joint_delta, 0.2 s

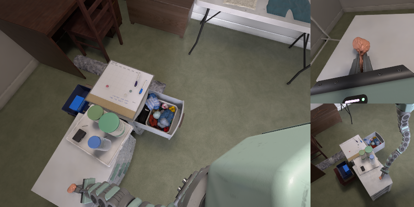R joints 27 -4 -26 17 -10 -8 119, 634 217 232, 73 22 -64, 28 -96 0, 8. Torso joints 356. Base. Camera 233 -54 1173, 9 -35 -93, -97 -24 0

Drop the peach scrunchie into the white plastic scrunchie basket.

R433481474539488477474496 B500500500
